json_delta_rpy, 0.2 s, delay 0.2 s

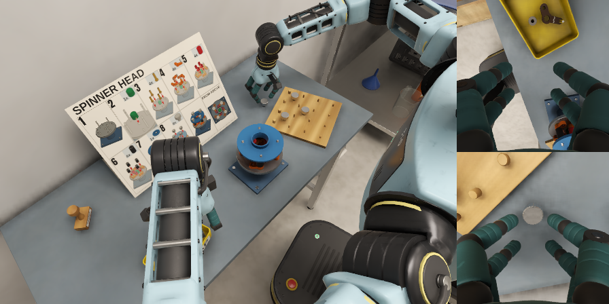R 525 -228 44, 7 -4 -100, 52 85 0, 32, tips 19 -24 131, 19 24 131, -19 24 131, -19 -24 131. L 386 275 175, 0 0 -100, 91 -42 0, 46, tips 19 31 131, 19 -31 131, -19 -32 131, -19 31 131. Base. Camera 184 406 739, 36 -44 -82, -82 -57 -5

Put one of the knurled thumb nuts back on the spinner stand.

{"right": {"position": {"x": 0.1, "y": 0.0, "z": -0.4}}}
